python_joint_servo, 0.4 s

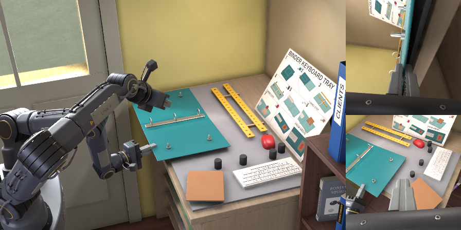R joints 41 28 81 93 -50 46 -170, 553 -92 375, 64 45 -62, 57 -82 0, 0. L joints -41 89 -38 114 48 -77 -65, 550 196 22, 94 34 -2, 0 -7 -100, 3. Torso joints 479. Base. Camera 265 -1379 1111, 20 84 -51, 96 -26 -6
right.servo_j([0.712, 0.481, 1.415, 1.616, -0.879, 0.804, -2.962])
right.gripper.move(0.000)
left.servo_j([-0.710, 1.547, -0.671, 1.995, 0.839, -1.348, -1.136])
left.gripper.move(0.003)
torso.move(0.479)
base.move(0.000, 0.000, 0.000)

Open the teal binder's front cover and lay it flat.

right.servo_j([0.713, 0.481, 1.416, 1.617, -0.879, 0.803, -2.962])
left.servo_j([-0.710, 1.598, -0.673, 1.964, 0.872, -1.363, -1.183])
left.gripper.move(0.000)
